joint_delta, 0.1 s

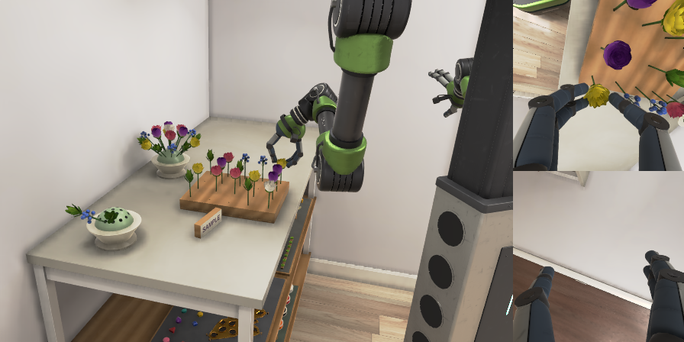R joints 17 -6 138 -13 -92 -19, 537 -381 1162, 94 -25 -22, 29 31 90, 126, tips 0 -75 146, 12 74 147, -12 74 147. L joints -19 9 102 -51 -99 -102, 548 179 967, 16 14 -98, 31 93 18, 28, tips 0 23 145, 12 -22 146, -12 -21 146. Torso joints 708. Base. Camera -648 676 1471, 87 -30 -39, -31 -95 3

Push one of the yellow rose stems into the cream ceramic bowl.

Ri500500500m500500500 L501509528496478471485t500494499i500503499m500504499 B500500500
